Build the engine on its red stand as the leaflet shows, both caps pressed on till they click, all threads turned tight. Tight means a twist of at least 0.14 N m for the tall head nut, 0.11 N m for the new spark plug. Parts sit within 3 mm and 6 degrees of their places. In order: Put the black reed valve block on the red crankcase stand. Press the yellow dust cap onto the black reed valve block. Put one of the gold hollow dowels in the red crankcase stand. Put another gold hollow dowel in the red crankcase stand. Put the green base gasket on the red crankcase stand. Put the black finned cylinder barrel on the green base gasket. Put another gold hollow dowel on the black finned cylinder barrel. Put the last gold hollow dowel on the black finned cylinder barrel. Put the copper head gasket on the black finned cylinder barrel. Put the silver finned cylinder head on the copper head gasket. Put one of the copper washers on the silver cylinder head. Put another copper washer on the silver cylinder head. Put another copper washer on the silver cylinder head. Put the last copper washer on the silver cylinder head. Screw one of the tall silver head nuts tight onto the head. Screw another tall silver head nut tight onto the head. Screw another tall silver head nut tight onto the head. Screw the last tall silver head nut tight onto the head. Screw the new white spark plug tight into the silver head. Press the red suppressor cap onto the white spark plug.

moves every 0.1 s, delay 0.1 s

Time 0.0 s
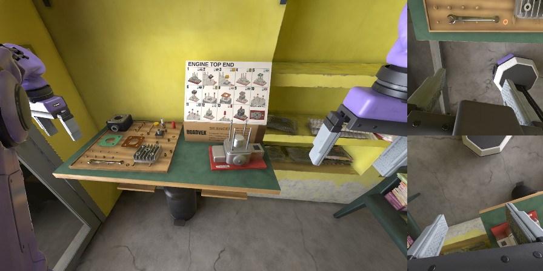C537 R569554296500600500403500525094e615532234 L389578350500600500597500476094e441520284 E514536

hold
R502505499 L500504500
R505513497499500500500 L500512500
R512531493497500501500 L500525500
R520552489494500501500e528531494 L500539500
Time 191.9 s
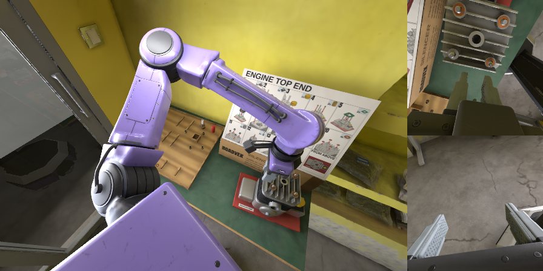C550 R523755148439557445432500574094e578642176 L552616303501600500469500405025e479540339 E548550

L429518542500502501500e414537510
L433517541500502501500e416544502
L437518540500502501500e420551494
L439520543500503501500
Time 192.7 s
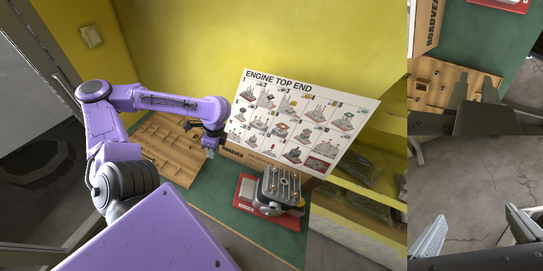C550 R523754148439557445432500574094e579642176 L510628331502600499464500407025e425573337 E548550

L426528534501503501500
L422528527501503501500
L419528520501503502500
L418528510501503502500
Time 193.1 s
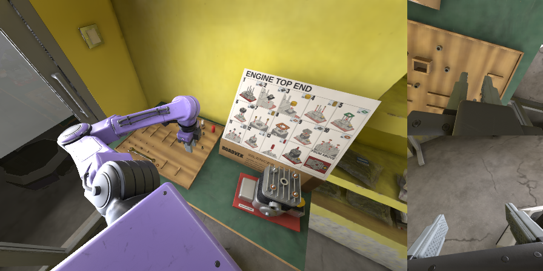C550 R523755148439557445432500574094e579642176 L488637343502600499461500408025e409597316 E548550

L419527500e482525414
L427525491500502502500e484508420
L435522485500502502500e484486430
L447521483500502502500e480459446
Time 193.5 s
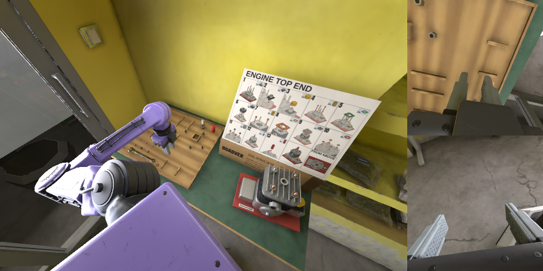C550 R523754148439557445432500574094e579642176 L463645345502600500458501409025e402608289 E548550

L460524484e479442463
L474529487e483443481
L487535491501501501500e489455497
L495534495e494470506
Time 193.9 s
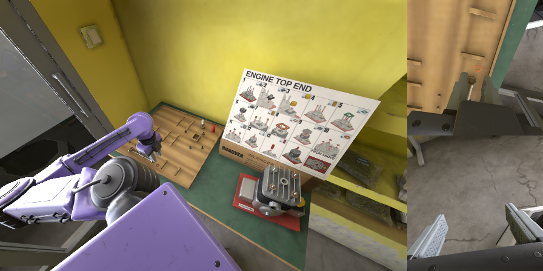C550 R523755149439557445432500574094e579642176 L449653340501600499457500410025e396594275 E548550

L499524497e497483507
hold
hold
hold
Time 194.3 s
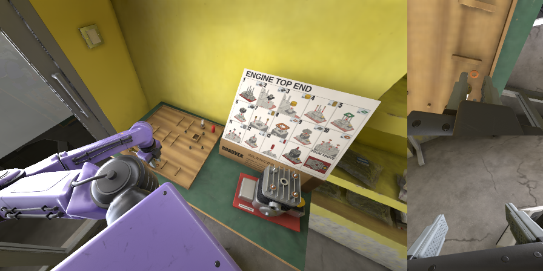C550 R523755148439557445432500574094e578642176 L447662338500600500456500410025e394587276 E548550

hold
L500506501
L500511502e500496509
L501516502e499495511
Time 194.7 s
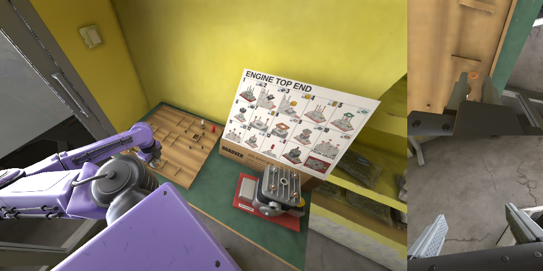C550 R523755148439557445432500574094e578642176 L447662338500600500456500410025e394587276 E548550

L501516501e499492512
L500512501e500495509
L500506500e500499503
Le500499501
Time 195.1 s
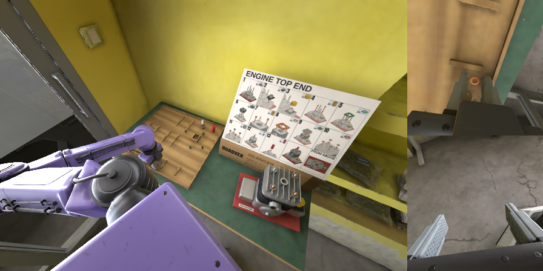C550 R523755148439557445432500574094e579642176 L447667338500600500456500410025e394585280 E548550

hold
hold
hold
L500501500500500500497
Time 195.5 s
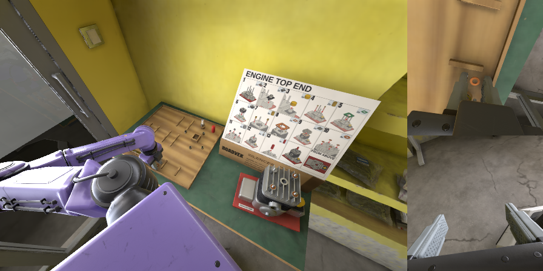C550 R523755148439557445432500574094e578642176 L447667339500600500456500410025e394584280 E548550

hold
hold
L500501500500500500497
hold
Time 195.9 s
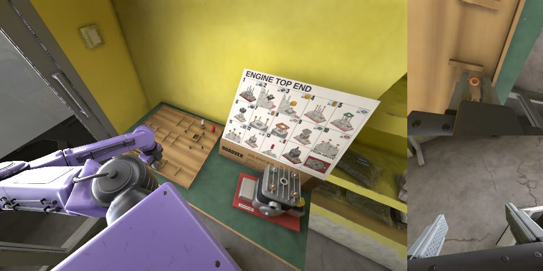C550 R523755149439557445432500574094e578642176 L447667339500600500456500410022e394584280 E548550

L500501500500500500497
hold
L500501500500500500497
hold
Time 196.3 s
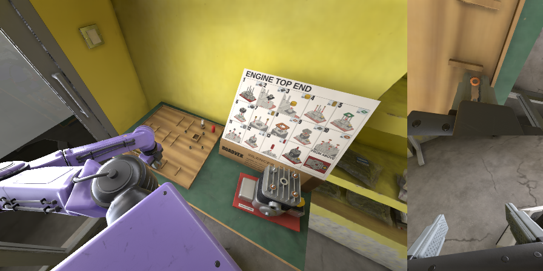C550 R523755149439557445432500574094e578642176 L447667339500600500456500410016e394584280 E548550

L500501500500500500497
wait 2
L502488501e499487504
L505476503e499480507
L516469507e500481517
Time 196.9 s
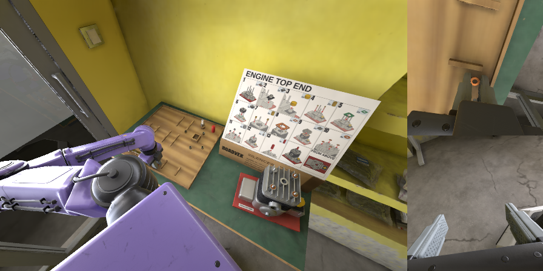C550 R523755148439557445432500574094e578642176 L448666338500600500456500410015e394584280 E548550

L529470512e503490531
L546470517
L559468520500501500500
L568465515e519501568
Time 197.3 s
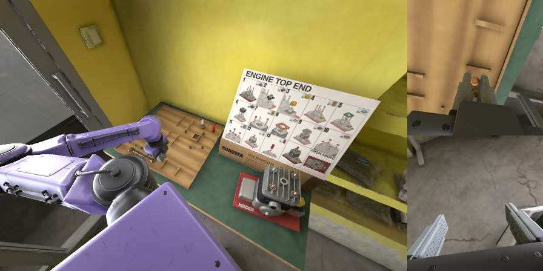C550 R523755149439557445432500574094e579642176 L457656343500600500456500410015e395579289 E548550

L573463507e525502569
L574461496500501500500
L574461487500502500500
L573461478
